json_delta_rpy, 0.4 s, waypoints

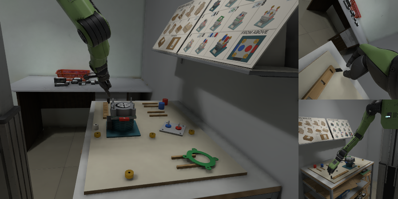R 328 -433 890, 6 -41 -91, 99 13 1, 6, tips 15 32 125, 15 62 125, 6 43 74, -10 40 66. Base. Camera -718 -388 1193, 92 -26 -30, -25 -97 7

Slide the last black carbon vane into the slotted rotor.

{"arm": {"position": {"x": -2.6, "y": 1.9, "z": -25.4}, "rotation": {"roll": 0.5, "pitch": 0.7, "yaw": -0.6}, "thumb": {"thumb_x": 0.0, "thumb_y": -0.2, "thumb_z": 0.0}, "index": {"index_x": -0.1, "index_y": 0.0, "index_z": 0.0}, "middle": {"middle_x": 0.0, "middle_y": 0.2, "middle_z": -0.5}, "ring": {"ring_x": 0.0, "ring_y": 0.0, "ring_z": 0.1}}, "base": {"forward": -0.1, "left": 0.0, "turn_left": 0.0}}
